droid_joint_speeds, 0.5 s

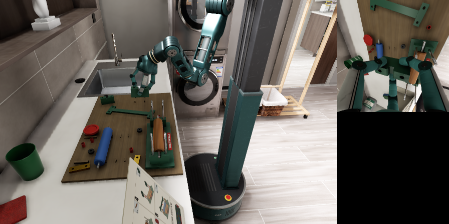R joints -42 17 126 -47 -98 -132, 460 203 239, 37 9 -93, -84 46 -29, 32, tips 0 -25 152, 22 13 152, -20 11 154. Torso joints 835. Base. Camera 364 1038 672, -3 -83 -56, -100 5 -2

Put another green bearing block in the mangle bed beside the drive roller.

[-0.24, -0.30, 0.34, -0.12, -0.18, 0.15, 0.88, 0.000, 0.000, 0.000, 0.000, 0.000, 0.000, 0.000, 0.000, 0.000, 0.000, 0.000, 0.000, 0.000]
